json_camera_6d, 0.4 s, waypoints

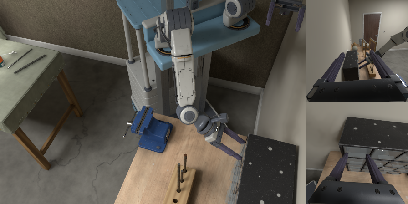R 311 169 995, 80 54 24, -34 76 -56, 55. L 422 -253 900, -39 79 -48, -92 -30 25, 80. Camera 1176, -7 -61 -79
{"right": {"position": [0.311, 0.169, 0.995], "rotation": [0.485, -0.366, -0.794, -0.342, 0.756, -0.557], "gripper": 0.055}, "left": {"position": [0.422, -0.253, 0.900], "rotation": [-0.052, -0.543, -0.838, -0.921, -0.298, 0.250], "gripper": 0.080}}

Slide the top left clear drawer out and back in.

{"right": {"position": [0.311, 0.168, 0.994], "rotation": [0.486, -0.365, -0.794, -0.342, 0.757, -0.557], "gripper": 0.080}, "left": {"position": [0.422, -0.253, 0.900], "rotation": [-0.053, -0.543, -0.838, -0.921, -0.298, 0.251], "gripper": 0.080}}
